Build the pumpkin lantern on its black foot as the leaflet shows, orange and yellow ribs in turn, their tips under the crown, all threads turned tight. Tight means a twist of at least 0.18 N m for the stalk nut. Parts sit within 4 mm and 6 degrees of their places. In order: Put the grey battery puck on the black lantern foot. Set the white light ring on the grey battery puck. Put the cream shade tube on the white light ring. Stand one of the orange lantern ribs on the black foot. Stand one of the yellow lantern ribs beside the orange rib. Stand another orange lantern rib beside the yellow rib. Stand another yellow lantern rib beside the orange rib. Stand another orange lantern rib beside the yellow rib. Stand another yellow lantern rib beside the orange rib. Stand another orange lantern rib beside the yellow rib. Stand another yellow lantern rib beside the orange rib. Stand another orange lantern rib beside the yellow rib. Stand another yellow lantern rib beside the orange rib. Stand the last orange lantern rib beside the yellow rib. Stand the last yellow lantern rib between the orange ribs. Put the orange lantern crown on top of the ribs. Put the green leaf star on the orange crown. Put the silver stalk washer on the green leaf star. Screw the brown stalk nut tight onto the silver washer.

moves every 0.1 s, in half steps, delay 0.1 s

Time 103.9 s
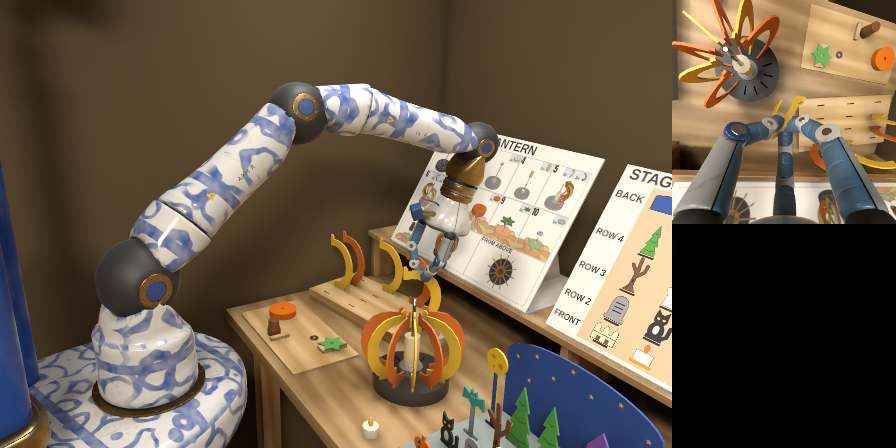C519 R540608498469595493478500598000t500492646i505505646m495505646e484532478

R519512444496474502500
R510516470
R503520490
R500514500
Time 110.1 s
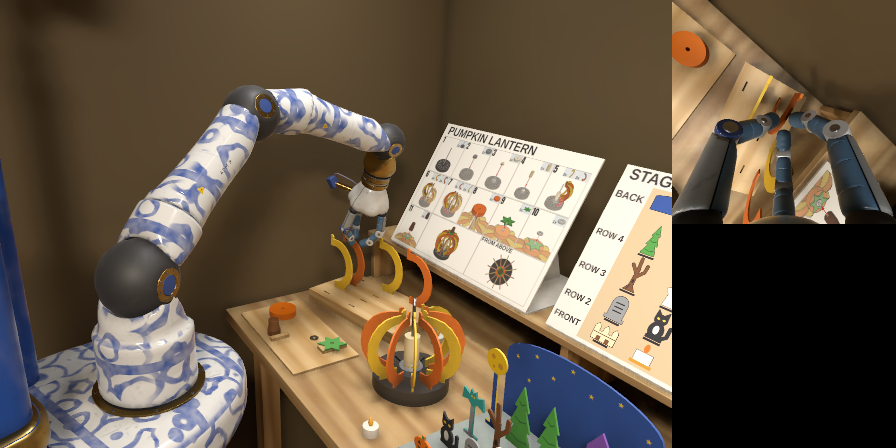C519 R510616566478594527577500564012t500486646i512507647m487507647e463536499

Rt500504500i495498500m505498500
Rt500504500i495498500m505497500
Rt500499500i500500499m505497499
Rt500501500i498498499
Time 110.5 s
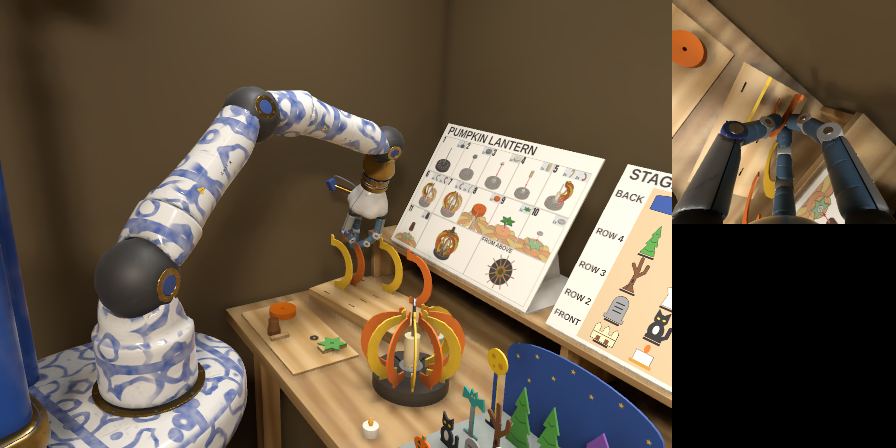C519 R510617566478594527577500564004t500489647i508506647m492506647e463536500

R500498500t500511494i487491491m512492491
R500480500t500522488i475485482m522486482
R500462497t500527481i469482472m530482471
R501462496500498500500t500526482m529482473
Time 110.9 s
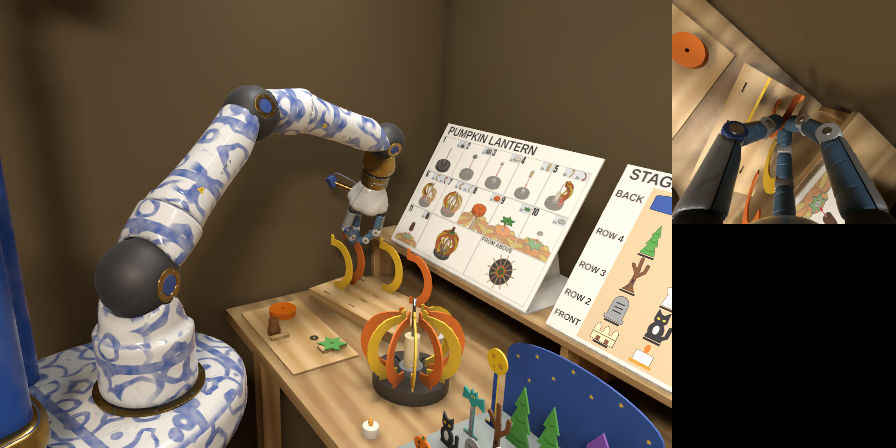C519 R510614566478594527577500564000t500491646i505504645m495504646e462536499

R506470492498492499500t500525483
R517480470494478495500
R529488444490462493500e516504495
R539490420492444491500e524500488
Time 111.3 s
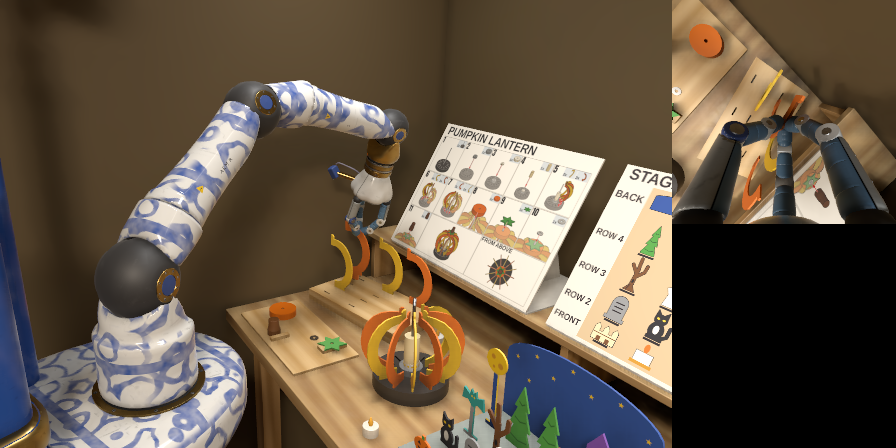C519 R512608561478595522568499573000t500491646i505504645m495504645e463534497

R547492400493428492500e530494480
R548494388495420496500e533492472
R547496383497418500500e535494469
R544498383498418503500
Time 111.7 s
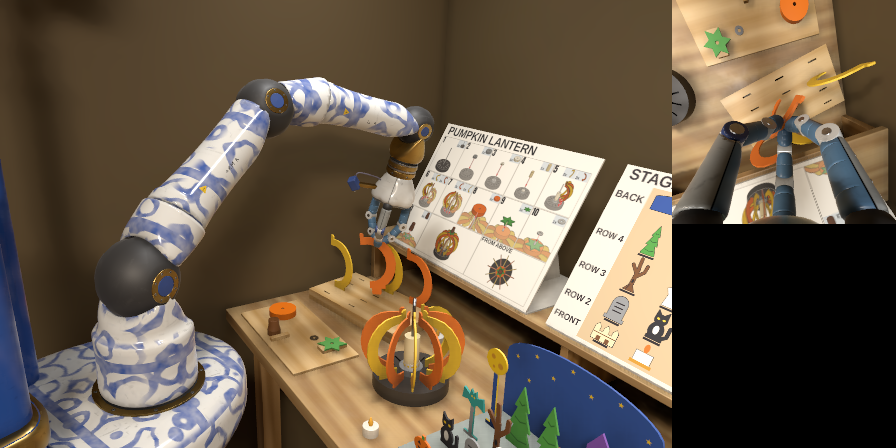C519 R522607538475597506521500598000t500491646i505504645m495504645e469533493

R541502381497418508500
R541504381496416509500
R540506385495418506500
R538508389494420505500
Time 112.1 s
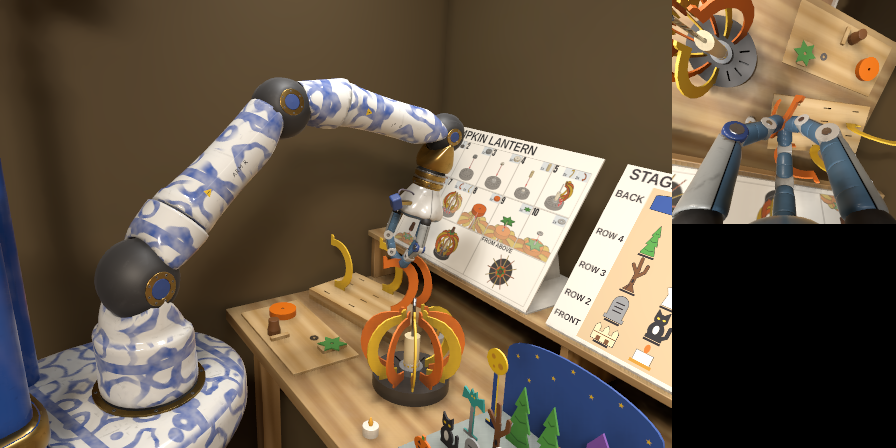C519 R532608512473596488460500592000t500491646i505504645m495504645e476531486

R537508396494424505500
R529510420495442504500e501490488
R518512446496460499500
R509516472497478498500
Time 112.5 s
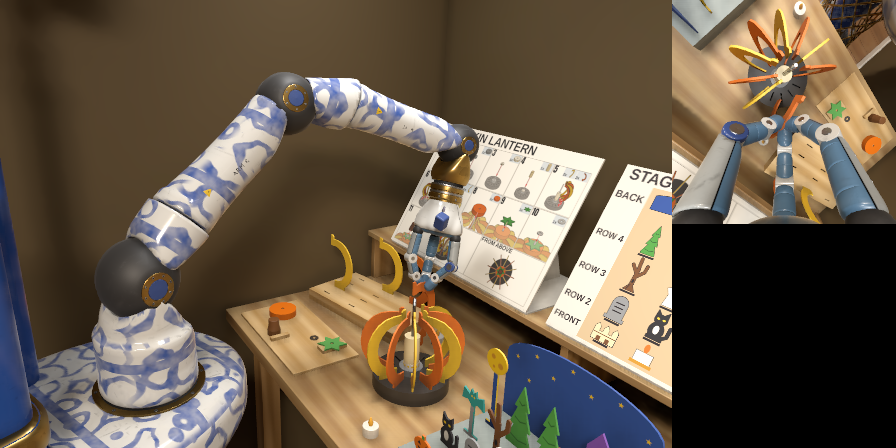C519 R539610492480594473422500562000t500491646i505504645m495504645e479529480

R503518490498492499500
R501514498
hold
R500500500
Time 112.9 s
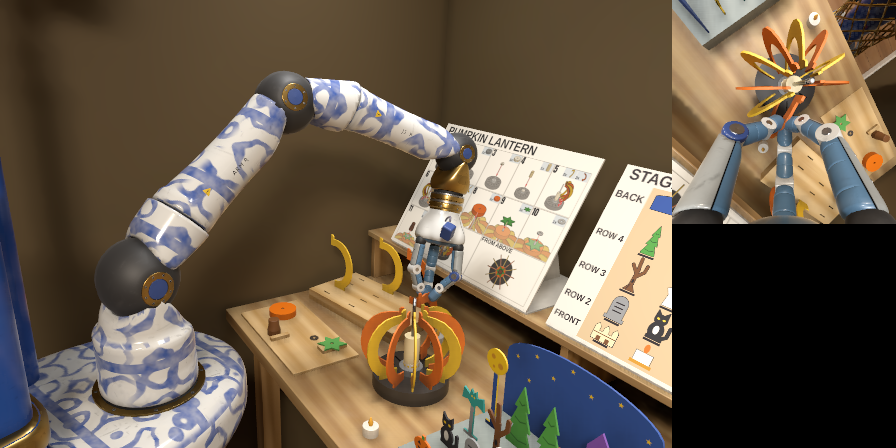C519 R540613489482594471418502557000t500491646i505504645m495504645e478529480

hold
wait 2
R497502500
R494506501
R497510500
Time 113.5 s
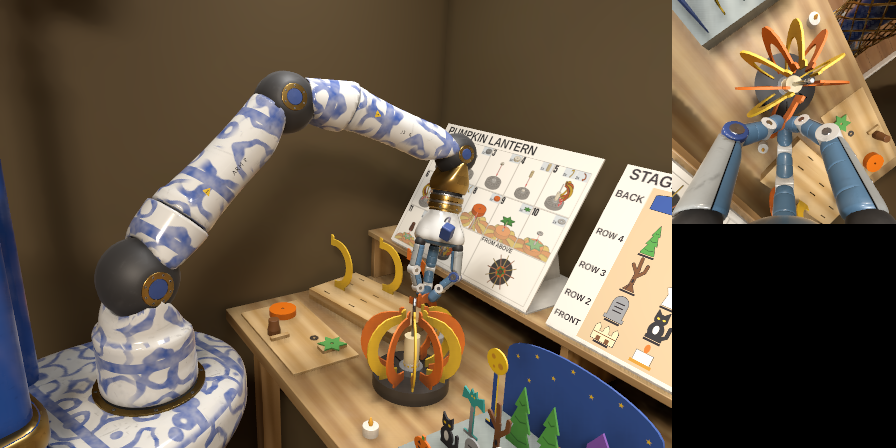C519 R539613490482594471418502557000t500491646i505504645m495504645e478529481

R500510500
R502510501499498502500
R502510501
R502510501500498503500
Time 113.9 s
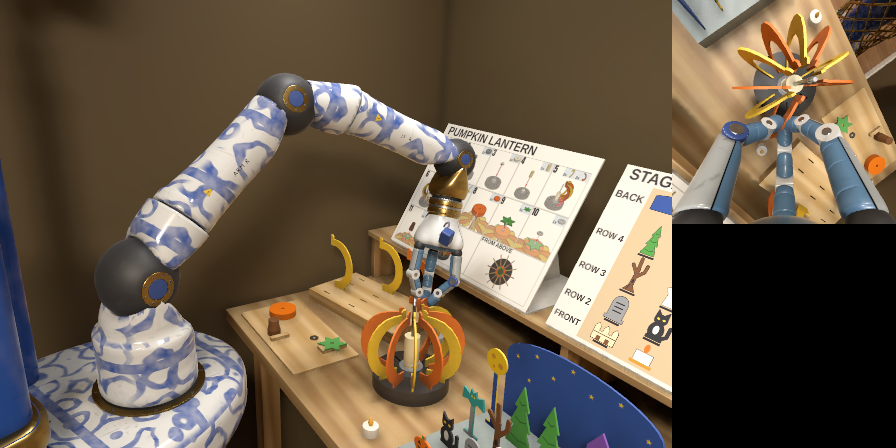C519 R539616490482594471417502556000t500491646i505504645m495504645e479529481

R502508501
R503506500499500502500
hold
R500500500
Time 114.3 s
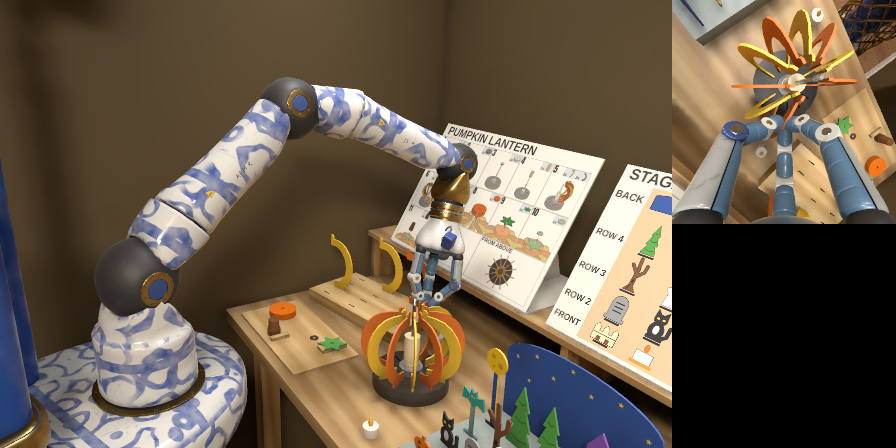C519 R540617490481593470417500555000t500491646i505504645m495504645e480531482

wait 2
Rt500513492i484490488m516490488
Rt500499500i499500500m501500500
Ri501500500m499500500
Rt500499500i501501500m499501500
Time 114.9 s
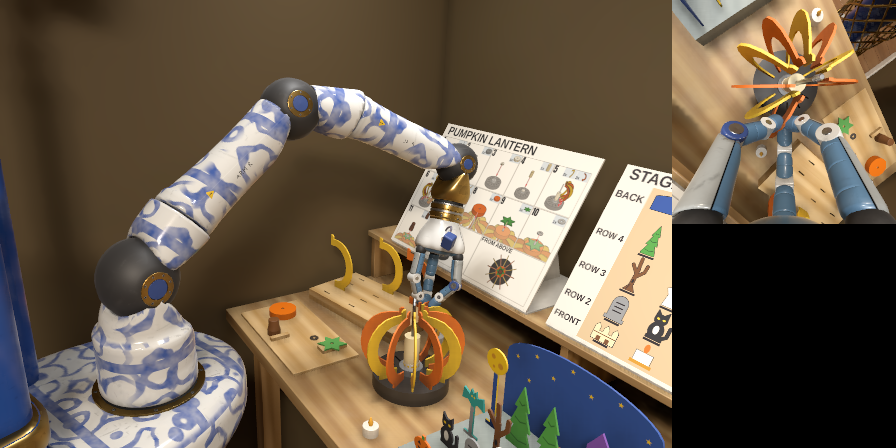C519 R540617490481593470417501556001t500490646i506504646m494504646e480531482

Rt500499499i501501499m499501499
Rt500499499i502501499m498501499
Rt500495500i505502500m494502500
Ri506502501m494502501
Rt500497501m495502501
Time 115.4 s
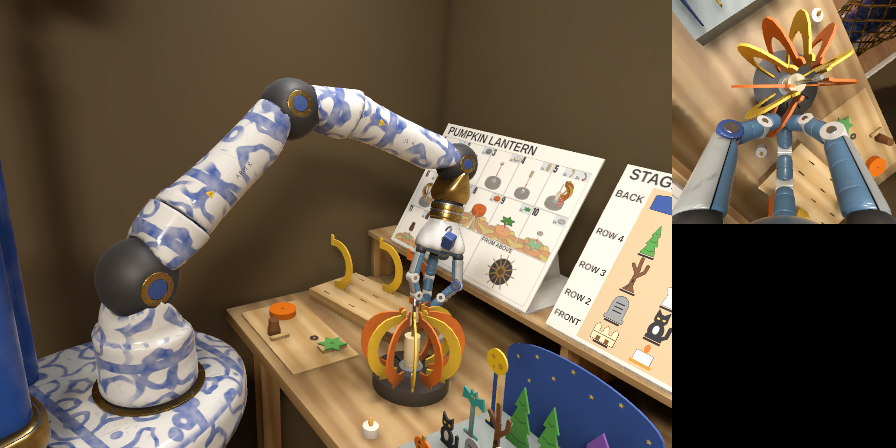C519 R540617490481593470417501556008t500486646i509506645m491506645e480531482

hold
R502490501
R504474508
R505468514500502500500i501501500m499500500
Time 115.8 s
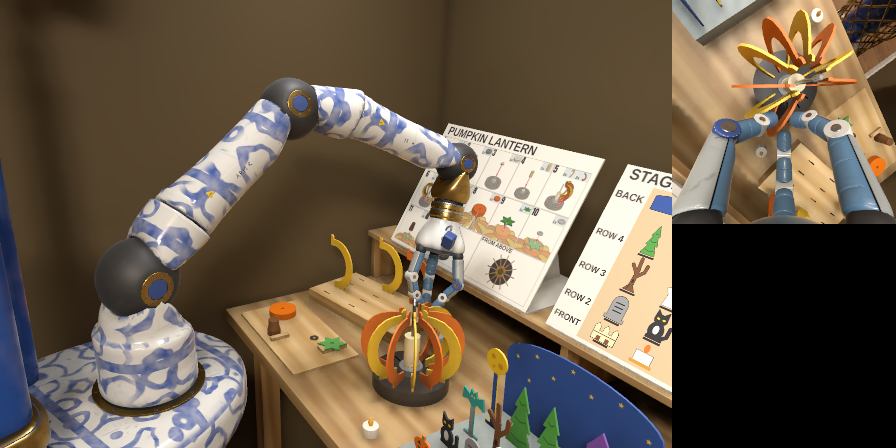C519 R540616490481593470417501556016t500483647i513508646m486508646e480531481

R499476514500506500500
R489482524500518500500
R478482543501536498500
R464484563504556498500
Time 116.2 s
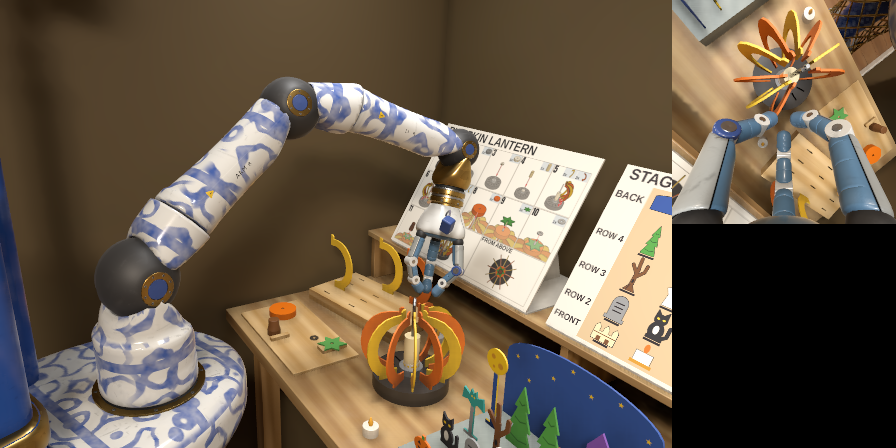C519 R539611494479594472421501561017t500483647i514509646m485508646e480531482

R453486580504570498500
R449488589502576497500
R448490594502580497500e471496523
R450494595501582498500
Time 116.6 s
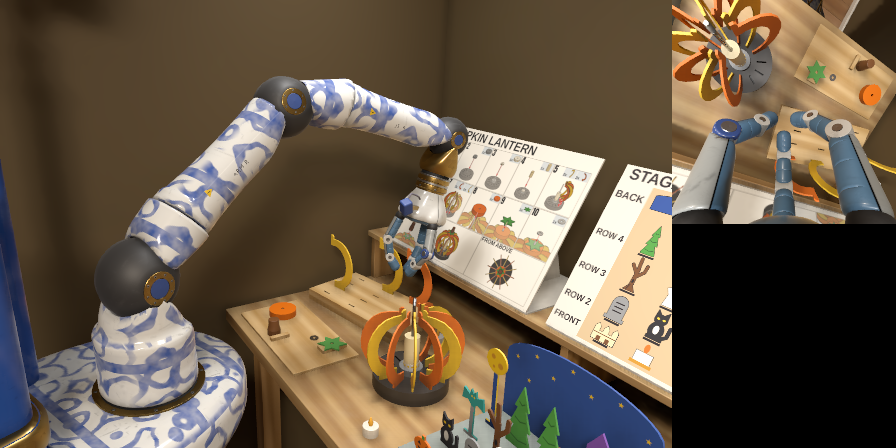C519 R530608511471595486459501591017t500483647i514509646m485508646e477531485

R450498598503580500500
R449500599503580500500
R446502600502582501500
R446506597503580502500
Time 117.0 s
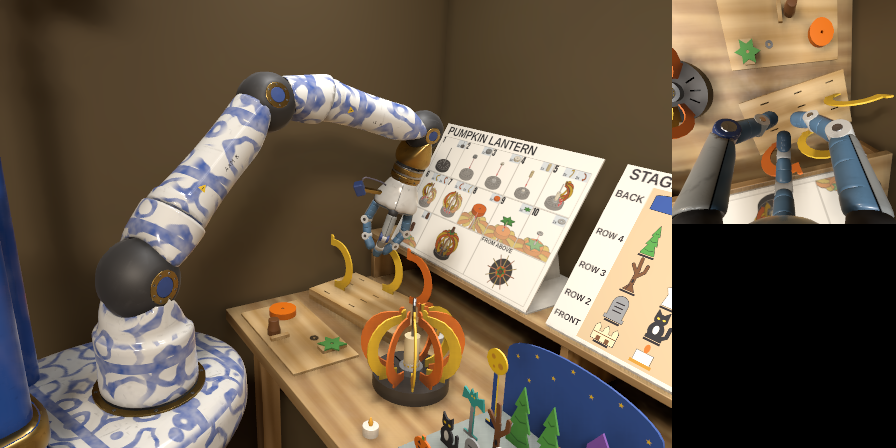C519 R518607533470595505519501598017t500483647i514509646m485508646e469529490

R448508594505576504500
R456508577504562501500e453492517
R466510557504546501500e459494515
R477512535504528501500
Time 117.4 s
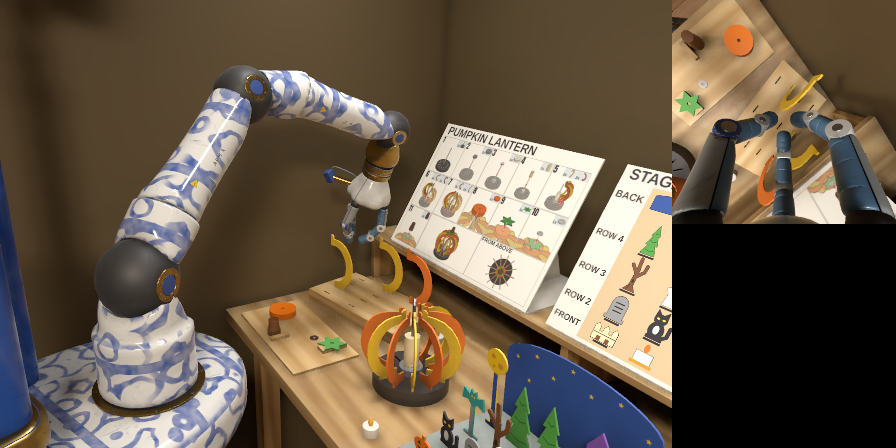C519 R507608553475594522568501574017t500483647i514509646m485508646e459527494

R487518518502512501500
R494516508
hold
R500502500
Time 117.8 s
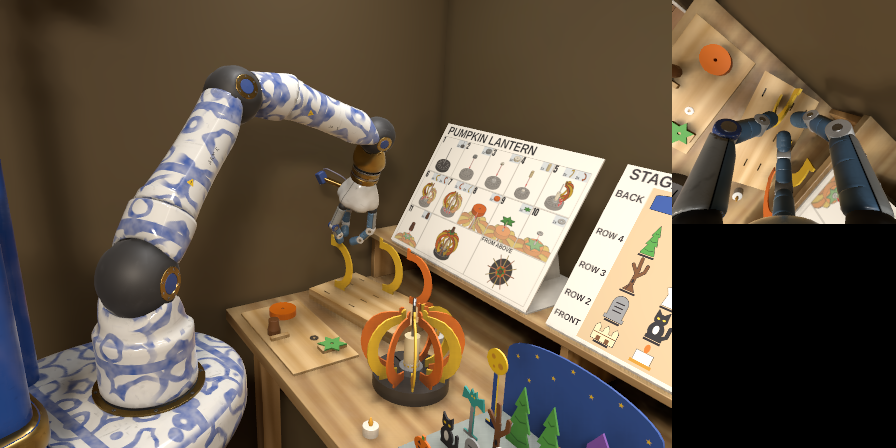C519 R504612558478594526577501564017t500483647i514509646m485508646e456528496

hold
hold
hold
R498512503
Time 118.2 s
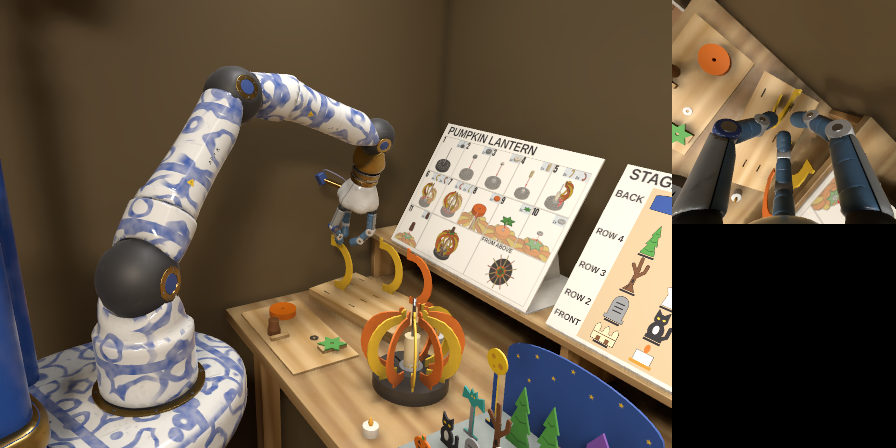C519 R504612558478594526577500564017t500483647i514509646m485508646e456528496

R495524506t500503500i498498500m502499500
R495526506t500505500i496497500m504498500
R496520505501502498500t500505500m504498500
R498510503t500505500i496498500m504498500
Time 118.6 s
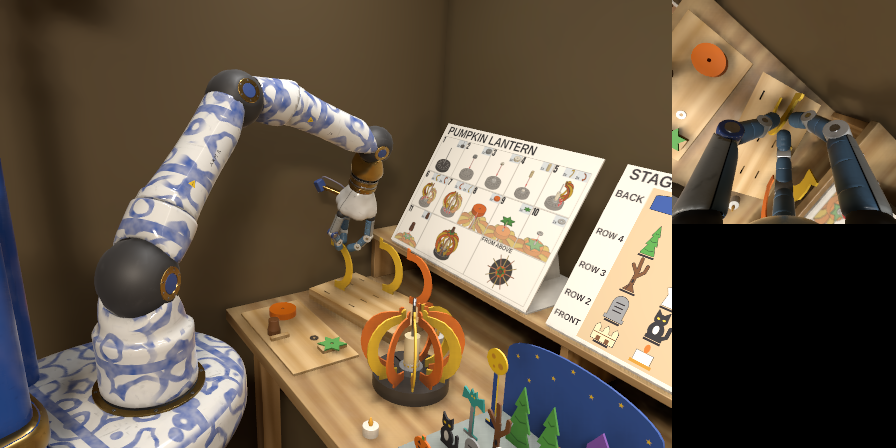C519 R503617560478594526577500564011t500487647i512507647m488507647e456529497

Rt500505500i496498500m504498500
R500500500t500501500i496497500m504497500
Rt500502499i498499499m502499499
Rt500512493i487492491m513492491
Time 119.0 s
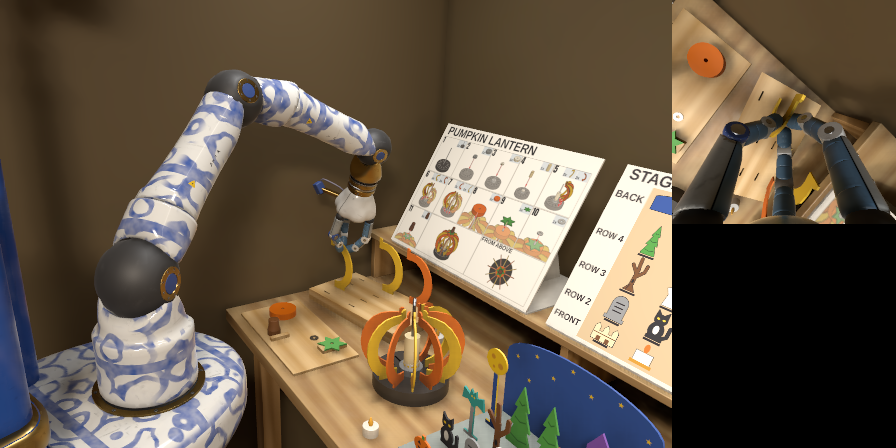C519 R503617560478594527577500564005t500489648i509506647m491506647e456530497

R500498500t500522486i477486481m523486481
R500480500t500527481i472481474m528482474
R500464500i474482476m528482475
R500462497500498500500t500525483m527483476
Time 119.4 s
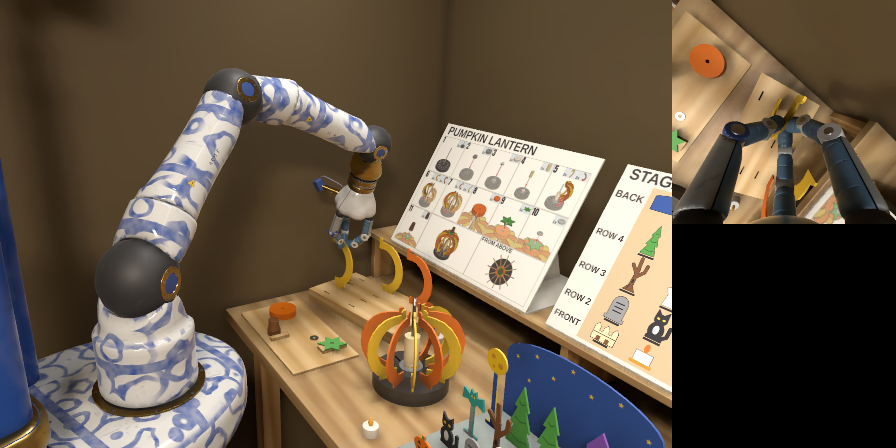C519 R503615560478594527577500564000t500492645i505505644m495505644e456529497

R503470492500492500500
R508480479498480499500i473483475
R513486462497464498500
R519490444495446496500
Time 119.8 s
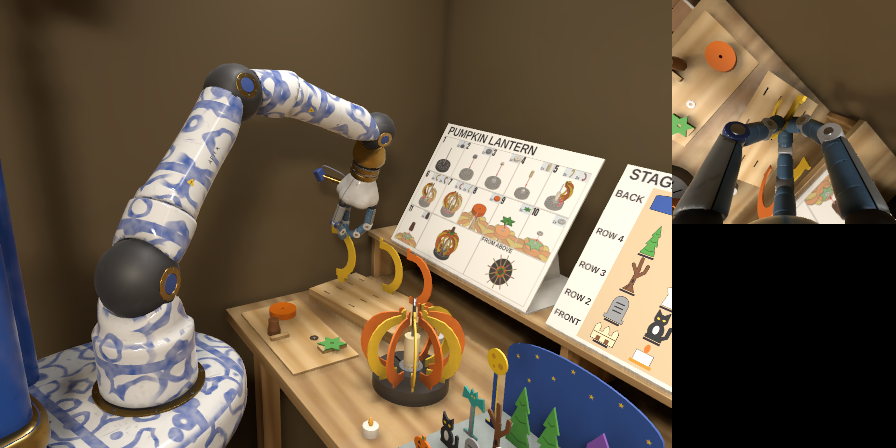C519 R504609556476594524569499572000t500492645i505505644m495505644e456527495

R523492435495430496500e526508495
R524494433497424498500
R526498435497422498500
R529500434497420498500
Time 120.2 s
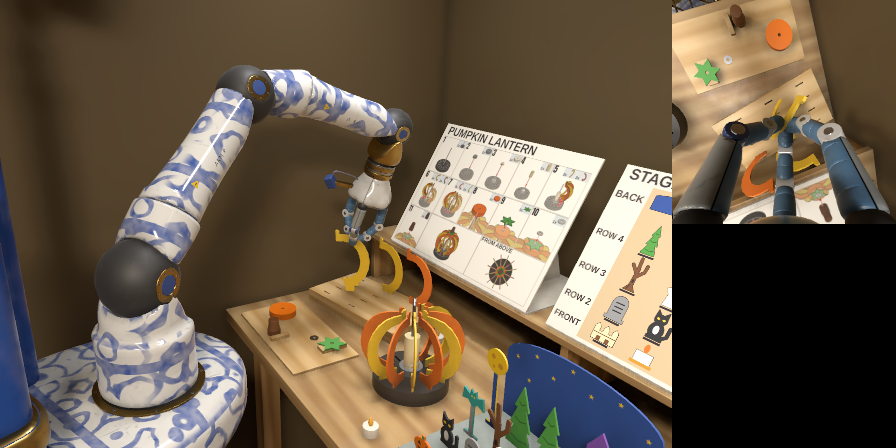C519 R509607542471595508524499597000t500492645i505505644m495505644e462527492

R528502436497420500500
R529504434497420500500
R533504432497420500500
R534504428496420502500e509498492
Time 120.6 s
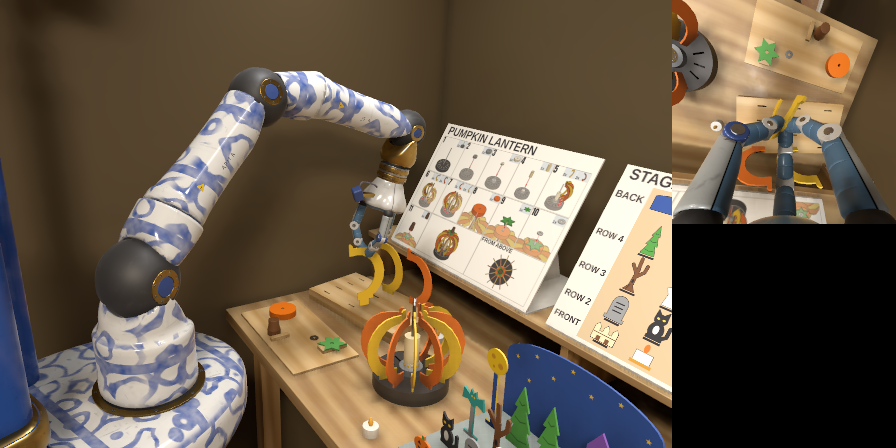C519 R515608527473596489464500593000t500492645i505505644m495505644e467528490

R536504425496420502500e503492490
R537504420496420502500
R537504416496420502500
R539506414494422501500
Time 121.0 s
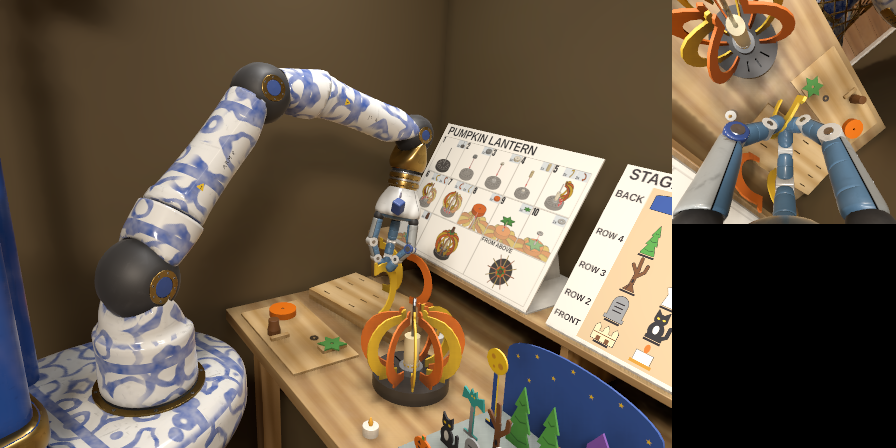C519 R524609510483595474417501556000t500492645i505505644m495505644e468526486

R535504419496430499500
R529504434496446499500
R520506453497464498500
R511514476498482499500
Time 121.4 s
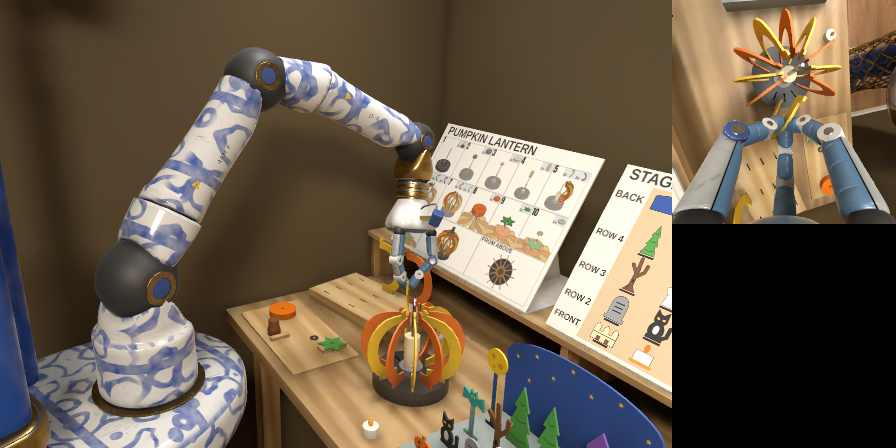C519 R531610494497594467401501513000t500492645i505505644m495505644e468520479

R503518492498494499500
R500514500
hold
hold
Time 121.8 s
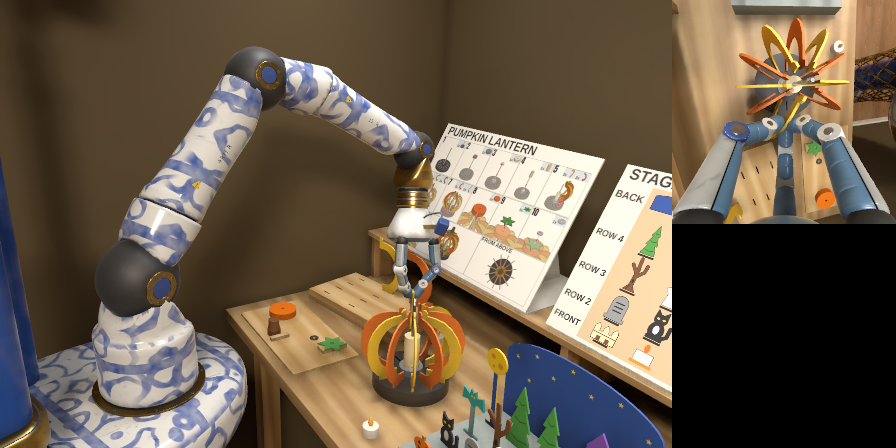C519 R532613492499594466400502508000t500492645i505505644m495505644e468520479

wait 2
R500500500
R503504500
R503508500
R500510500
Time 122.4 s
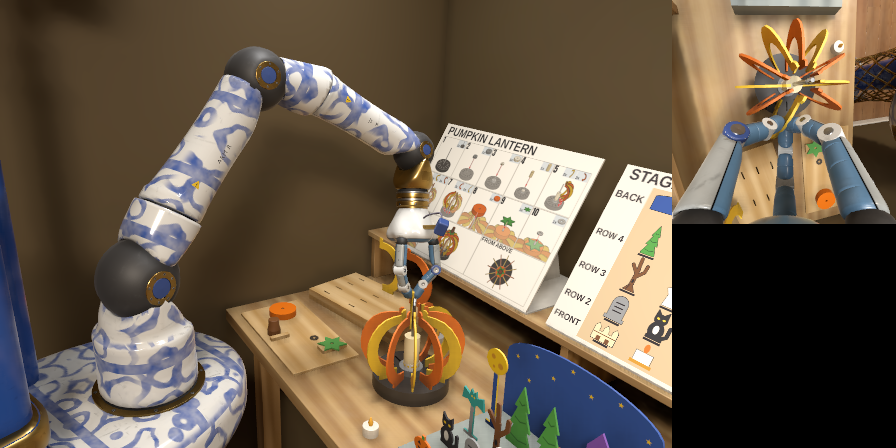C519 R532613492499594466400502508000t500492645i505505644m495505644e468520479

R498510499
R500510500
R500510500500498500500
R499510502
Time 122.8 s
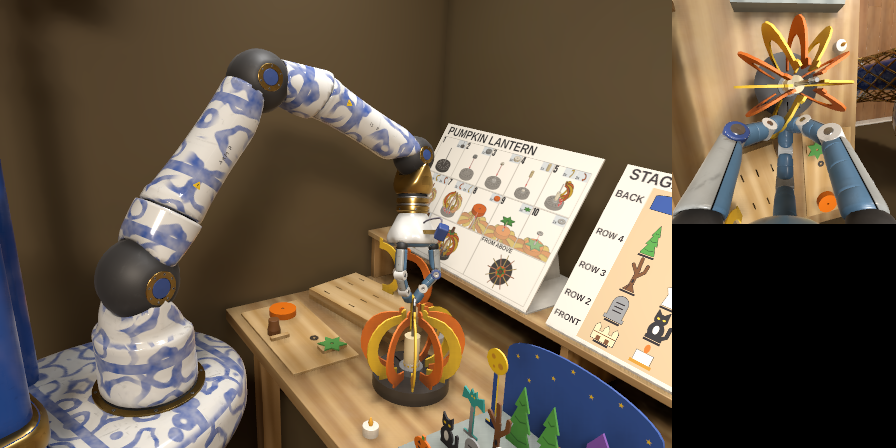C519 R533616492499594466400502508000t500492645i505505644m495505644e469521479

R499508502
R502506501
Re497504508
R500500500
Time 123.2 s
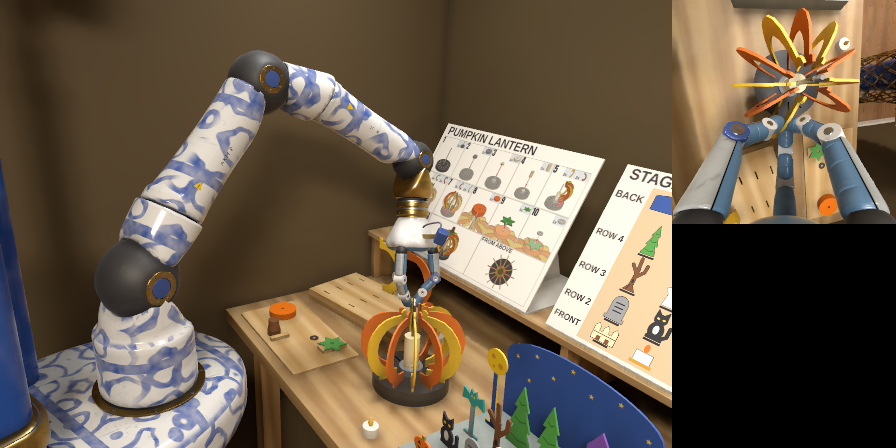C519 R532618492499594466400502507000t500492645i505505644m495505644e469521480

R499500502500498500500
hold
hold
Rt500513493i485490490m515490490
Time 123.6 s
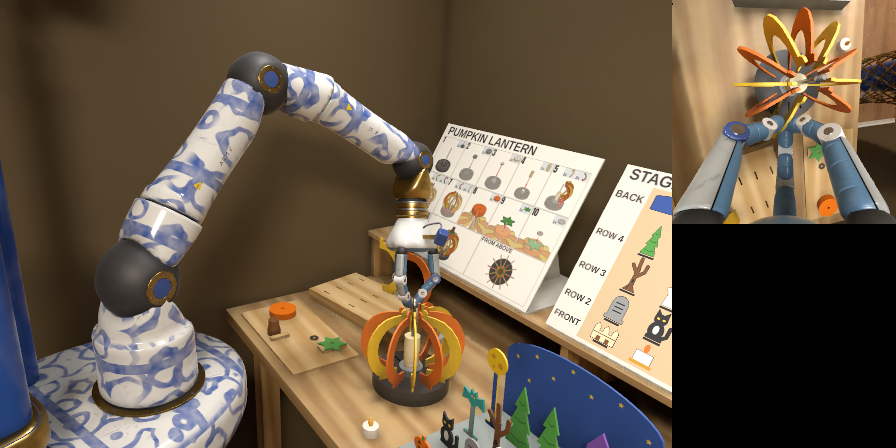C519 R532618492500594466400502506000t500492645i505505644m495505644e468522481

Rt500501500i499500500m501500500
Rt500499500i501500500m499500500
Rt500499499i501500499m499501499
Rt500499499i501500499m499500499
Rt500498499i502501499m498501499
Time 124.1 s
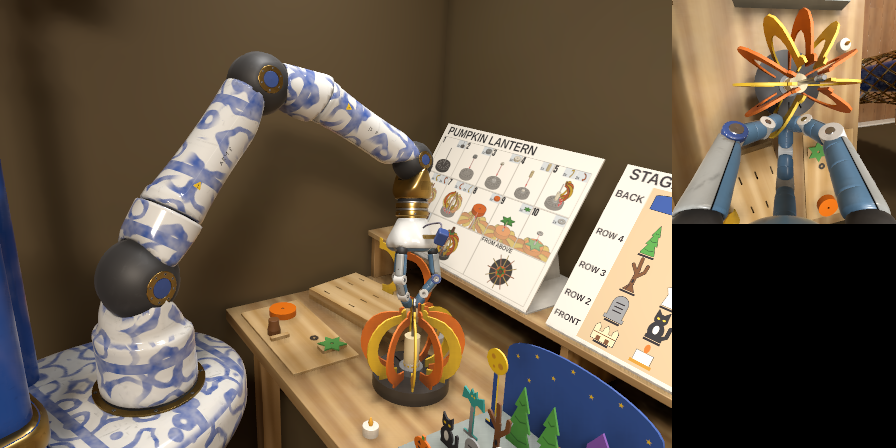C519 R532618492500594466400502506004t500489646i507506645m493506645e468522481

Rt500497500i502501500m498501500
Rt500497500i502501500
Ri503501501m497501501
Rt500498500i504501501m496501501
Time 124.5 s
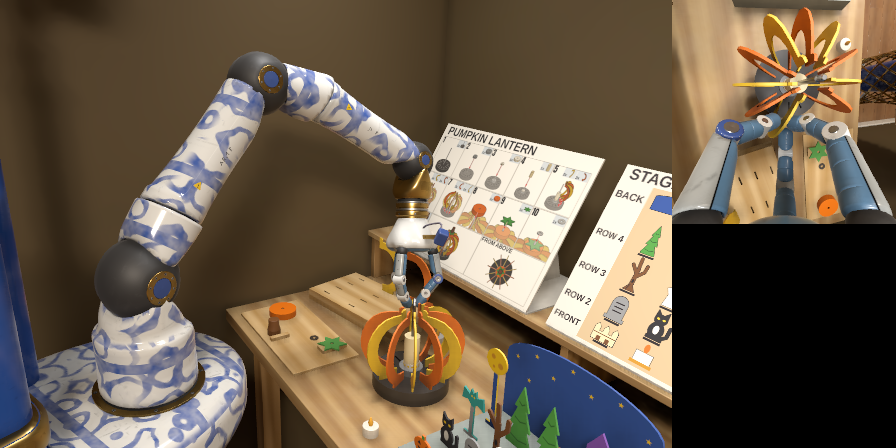C519 R532618492500594466400502506008t500486646i509507645m491507645e468522481

R500490503t500498501m496501502
R500474507i503500501
R500468513500502500500t500498501i503500501m498500501
R503474517500506500500t500499500m498500500
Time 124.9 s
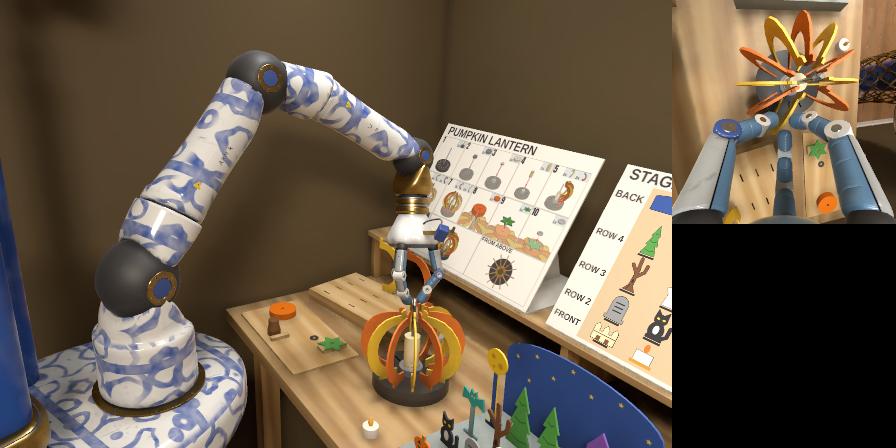C519 R533615493500594466400502506015t500484647i513508646m487508646e468521480

R508482526502518501500
R513486540504534501500
R519488549506552499500
R521490553504566498500
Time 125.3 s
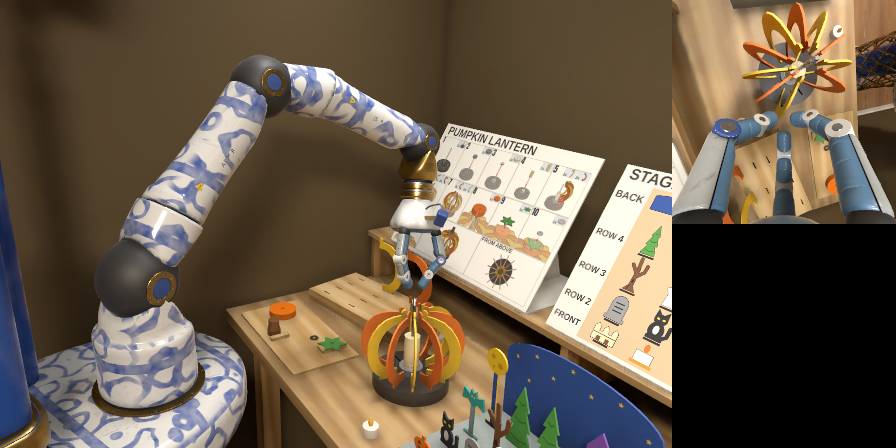C519 R534610499495594468402502520017t500483647i515508646m485508646e470524482

R520492550504574498500
R517494545504578498500
R516498539503580500500
R515500534502578501500
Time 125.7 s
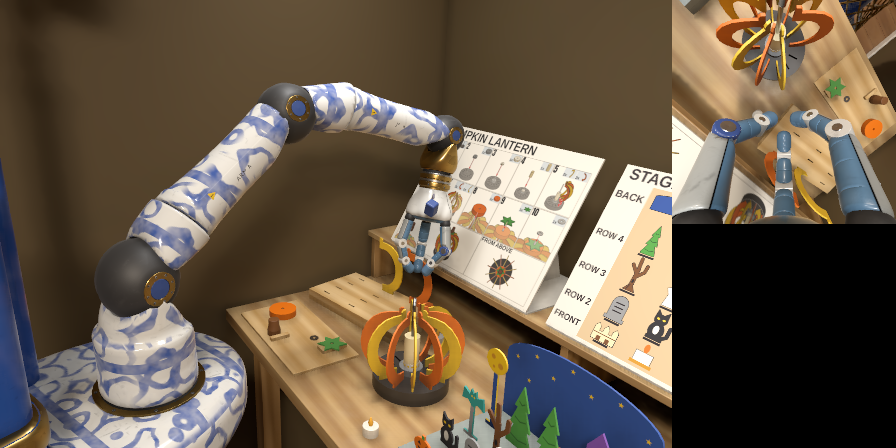C519 R538608510481595477427502568018t500483647i515508646m485509646e479535486

R515500531502578501500
R512500531502580501500
R512502531503580502500
R512502534503578502500e512512497
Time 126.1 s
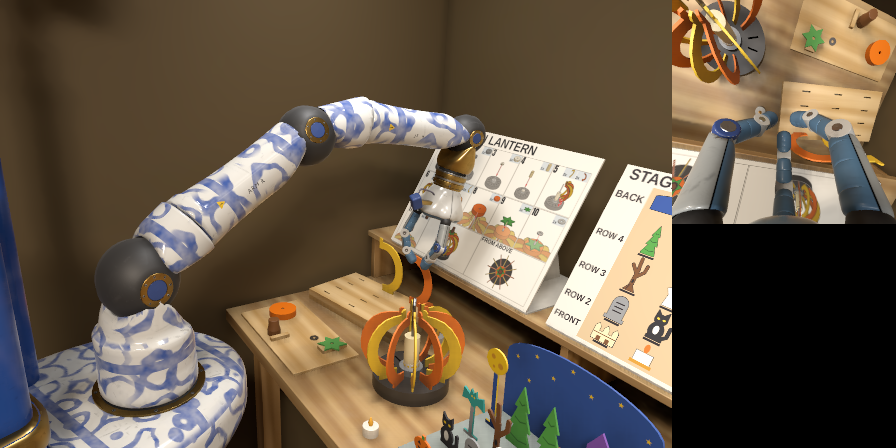C519 R540608518471595492478502598018t500483647i515508646m485509646e487543485

R513502537503578502500e506506499
R513502540503578502500e501498498
R515502541503576502500
R512502544503570502500
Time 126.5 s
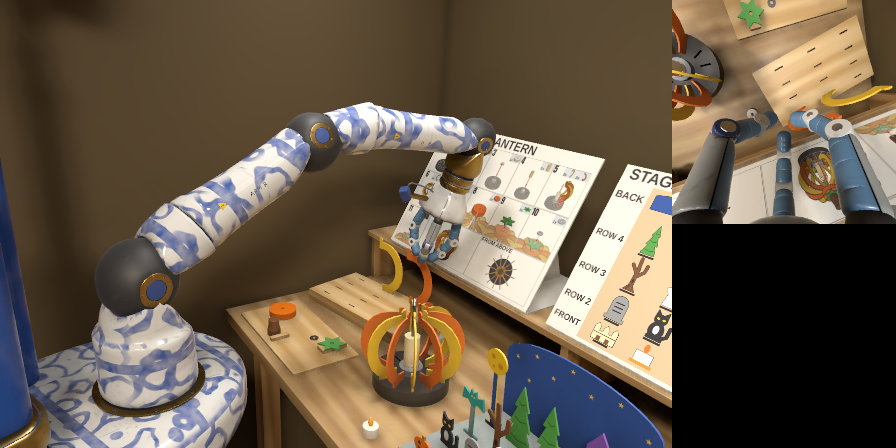C519 R543609527470595512537501593018t500483647i515508646m485509646e489545485

R510502540504560501500
R507504530503544500500
R505508521503526500500
R500516513501510498500
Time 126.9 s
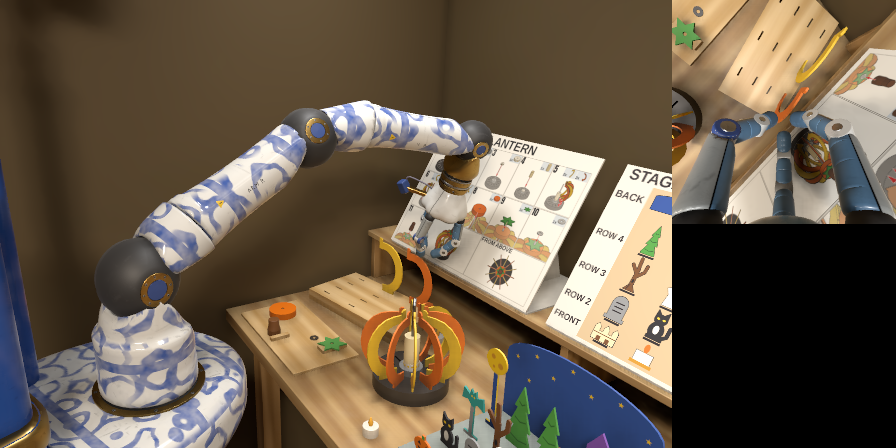C519 R545609536477594525574500567018t500483647i515508646m485509646e487543486

R498514506
hold
R498502499
hold
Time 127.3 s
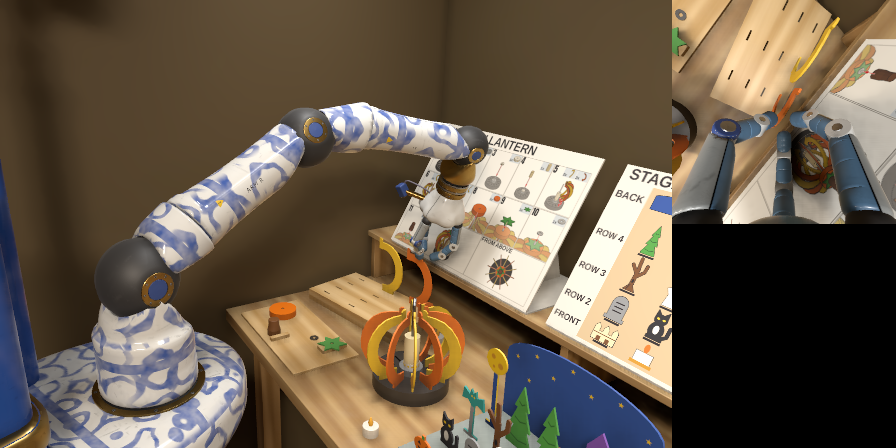C519 R545612538478594527577500564018t500483647i515508646m485509646e486543487

hold
R500498500
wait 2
R500500500
R499506502
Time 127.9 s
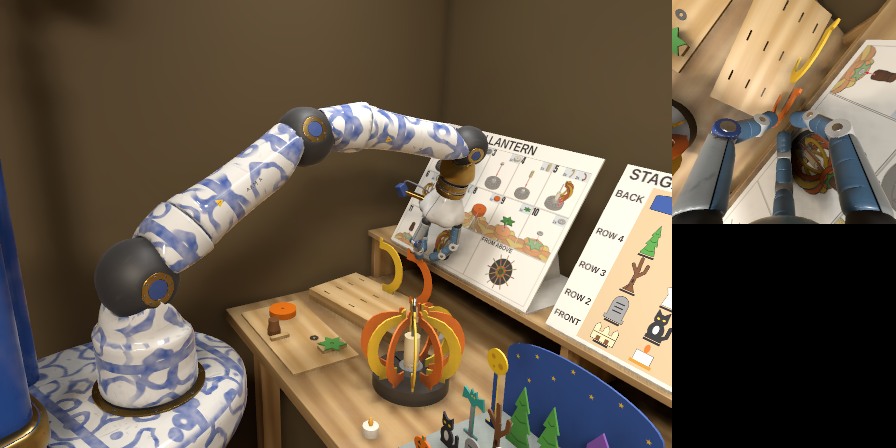C519 R545612537478594527577499564018t500483647i515508646m485509646e486543487

R496516505
R494522508t500505500i496498500m504498500
R494522508
R496516505t500505500i496498500m504498500
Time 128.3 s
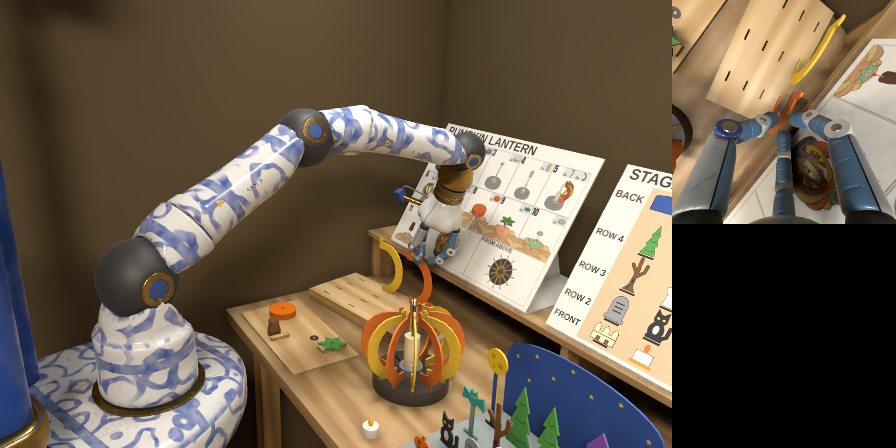C519 R544616539478594527577500564014t500486647i513507647m487508647e485544488

Rt500505500i496498500m504498500
Rt500505500i496498500m504498500
Rt500499500i496497500m499500500
Ri495497500
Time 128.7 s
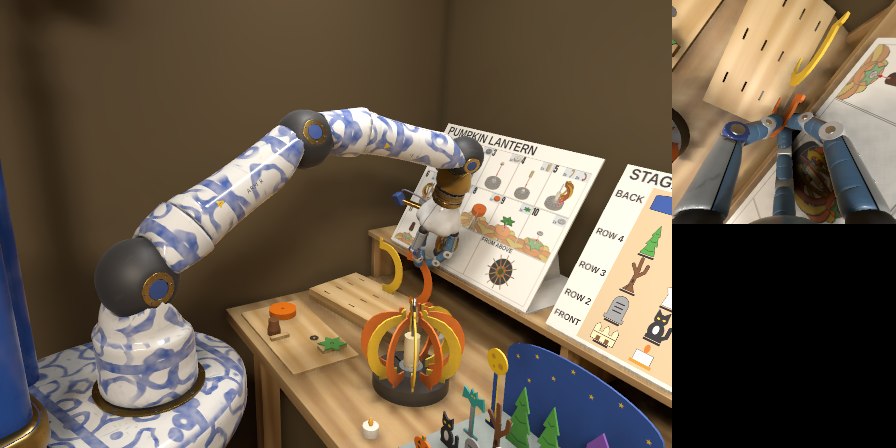C519 R544617539478594527577499564006t500490647i509506647m491506647e485544488

Rt500499499i495496499
R500490500t500508496i493495495m508495496
R500470500t500519490i482489486m520489487
R498460499t500527484i474484476m529484477
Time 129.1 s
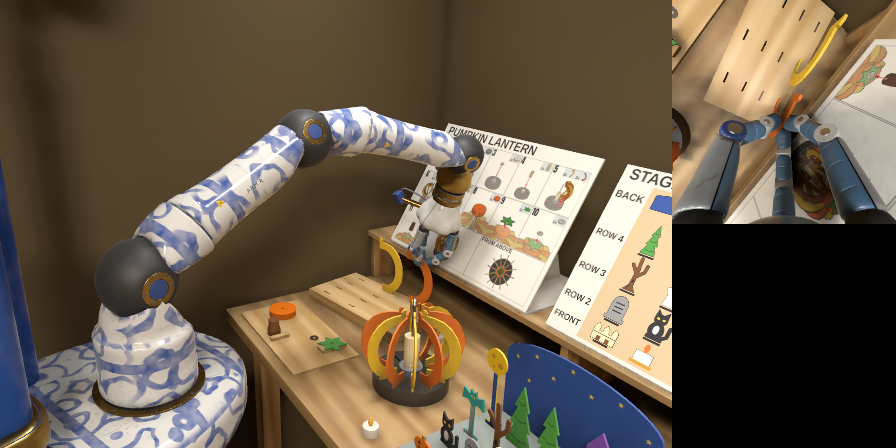C519 R544615539478594527577500564001t500489646i505504646m492505645e485544488

R496466495499496502500t500527482i472482473m529483474
R495478486499484502500
R489486472500466500500t500525483i473481473
R482490457500446500500
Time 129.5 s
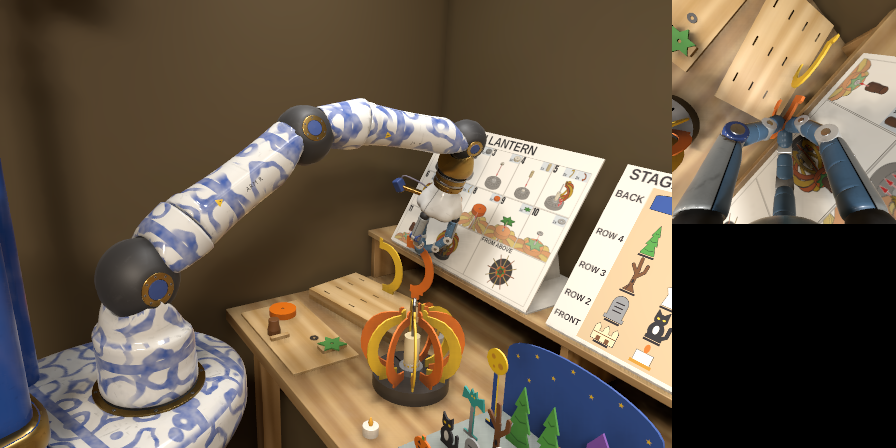C519 R543609537476594524571500571000t500492646i504505646m494505644e485542486

R478490446499430502500e502502497
R474492444497420500500e497498500
R473492445497416500500e493490500
R475490447497416500500e488484499
